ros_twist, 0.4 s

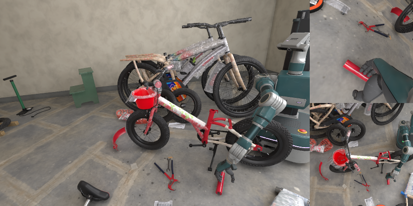R 620 -192 64, -4 30 -95, 20 -93 -30, 54, tips 15 12 124, 21 81 125, 4 81 125, -12 81 121, -28 85 110. Camera 1400 -2 918, -68 -62 -40, -64 76 -9

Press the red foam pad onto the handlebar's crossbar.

twist: {linear: {x: 0.013, y: -0.071, z: -0.043}, angular: {x: -0.41, y: -0.23, z: -0.02}}
gripper: {position: 0.054}
thumb: {thumb_x: 0.000, thumb_y: 0.000, thumb_z: 0.000}
index: {index_x: 0.000, index_y: 0.000, index_z: 0.000}
middle: {middle_x: 0.000, middle_y: 0.000, middle_z: 0.000}
ring: {ring_x: 0.000, ring_y: 0.000, ring_z: 0.000}
little: {little_x: 0.000, little_y: 0.000, little_z: 0.000}
